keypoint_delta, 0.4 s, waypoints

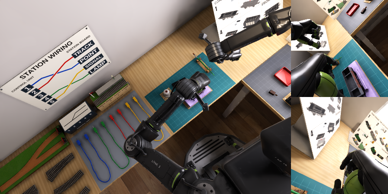R 245 930 506, 4 100 3, 84 -4 54, 14, tips 17 26 106, 17 68 108, 6 43 74, -10 40 66, -22 39 59. L 105 954 370, -12 98 14, -79 -1 -61, 69, tips 15 11 123, 15 -102 125, 7 -43 74, -10 -40 66, -22 -39 59. Base. Camera 1825, -15 93 33, 99 16 0

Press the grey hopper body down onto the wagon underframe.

R500500500504500502496500498t500501500i500500500m500500500r500500500l500500500 L500498500496499496504500502t500500500i500498499m500500500r500500500l500500500 B500500500
